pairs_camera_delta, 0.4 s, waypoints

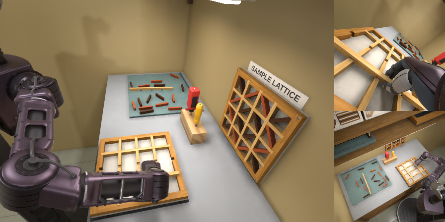R -76 247 618, -12 72 69, -17 -69 70, 7, tips 13 30 104, 20 49 106, 6 50 105, -9 36 47, -18 35 43. Base. Camera 614, 5 -79 -61

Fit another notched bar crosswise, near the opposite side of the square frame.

position x=-2 y=+7 z=+7 rotation rx=-4.4 ry=+0.4 rz=-0.9 grip=-7 thumb thumb_x=+2 thumb_y=+13 thumb_z=-5 index index_x=-2 index_y=-10 index_z=-3 middle middle_x=-1 middle_y=-6 middle_z=-3 ring ring_x=+0 ring_y=+0 ring_z=+0 little little_x=+0 little_y=+0 little_z=+0 | base forward=+0 left=+0 turn_left=+0.0
